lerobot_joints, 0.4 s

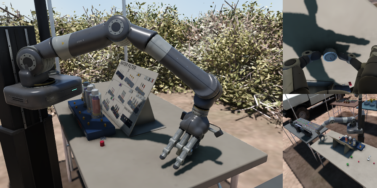R joints -23 68 -21 61 -2 80 84, 691 144 18, -22 -5 -98, -23 -97 10, 49, tips 0 -38 159, 30 124 157, 0 35 161, -30 125 157. Torso joints 853. Base. Camera 915 -618 518, -46 83 -31, 88 48 -2
{"j1.pos": -23.3, "j2.pos": 67.6, "j3.pos": -20.6, "j4.pos": 60.8, "j5.pos": -2.2, "j6.pos": 80.2, "j7.pos": 83.6, "grip.pos": 32, "thumb_x.pos": 0.0, "thumb_y.pos": -37.5, "thumb_z.pos": 158.7, "index_x.pos": 30.3, "index_y.pos": 124.3, "index_z.pos": 157.2, "middle_x.pos": 0.0, "middle_y.pos": 34.7, "middle_z.pos": 160.5, "ring_x.pos": -30.3, "ring_y.pos": 124.8, "ring_z.pos": 156.9, "t1.pos": 853.4, "forward.pos": 0.0, "left.pos": 0.0, "turn_left.pos": 0.0}

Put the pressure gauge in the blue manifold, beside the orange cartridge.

{"j1.pos": -23.3, "j2.pos": 67.7, "j3.pos": -20.6, "j4.pos": 60.9, "j5.pos": -2.0, "j6.pos": 79.9, "j7.pos": 83.7, "grip.pos": 20, "thumb_x.pos": 0.0, "thumb_y.pos": -25.5, "thumb_z.pos": 157.7, "index_x.pos": 30.3, "index_y.pos": 124.2, "index_z.pos": 157.3, "middle_x.pos": 0.0, "middle_y.pos": 23.7, "middle_z.pos": 159.5, "ring_x.pos": -30.3, "ring_y.pos": 124.5, "ring_z.pos": 157.1, "t1.pos": 853.4, "forward.pos": -0.1, "left.pos": 0.0, "turn_left.pos": 0.0}
